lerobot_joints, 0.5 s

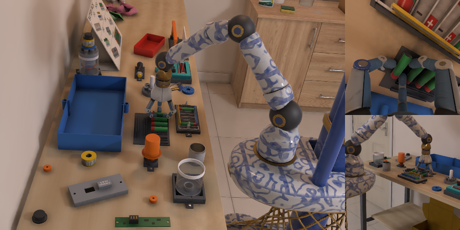R joints 40 37 15 97 -11 47 -111, 489 -234 11, 1 1 -100, -1 100 1, 31, tips 0 -23 133, 20 12 133, -20 11 133. Torso joints 445. Base. Camera 574 1213 994, -8 -83 -56, -100 3 9
{"j1.pos": 40.4, "j2.pos": 36.8, "j3.pos": 15.4, "j4.pos": 97.2, "j5.pos": -11.4, "j6.pos": 47.4, "j7.pos": -110.9, "grip.pos": 22, "thumb_x.pos": 0.0, "thumb_y.pos": -23.5, "thumb_z.pos": 132.7, "index_x.pos": 20.4, "index_y.pos": 11.5, "index_z.pos": 132.9, "middle_x.pos": -20.1, "middle_y.pos": 11.5, "middle_z.pos": 132.6, "t1.pos": 445.1, "forward.pos": 0.0, "left.pos": 0.0, "turn_left.pos": 0.0}

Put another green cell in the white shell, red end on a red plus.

{"j1.pos": 40.4, "j2.pos": 36.8, "j3.pos": 15.4, "j4.pos": 97.3, "j5.pos": -11.4, "j6.pos": 47.3, "j7.pos": -110.8, "grip.pos": 6, "thumb_x.pos": 0.0, "thumb_y.pos": -20.1, "thumb_z.pos": 131.8, "index_x.pos": 16.2, "index_y.pos": 8.7, "index_z.pos": 131.3, "middle_x.pos": -16.4, "middle_y.pos": 8.8, "middle_z.pos": 131.1, "t1.pos": 445.1, "forward.pos": 0.0, "left.pos": 0.1, "turn_left.pos": 0.0}
